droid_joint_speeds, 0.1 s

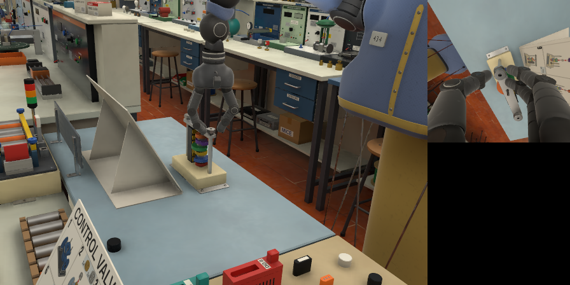R joints 125 29 -131 119 -56 16 -161, 665 -147 187, -1 0 -100, 90 -43 -1, 28, tips 0 -26 176, 15 25 178, -15 25 178. Torso joints 691. Base. Camera 1208 801 567, -47 -80 -37, -87 49 3

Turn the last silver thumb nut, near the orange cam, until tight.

[0.00, 0.00, 0.00, 0.00, 0.00, 0.00, 0.00, 0.82, 0.000, 0.000, 0.000, 0.000, 0.000, 0.000, 0.000, 0.000, 0.000, 0.000, 0.000, 0.000, 0.00]
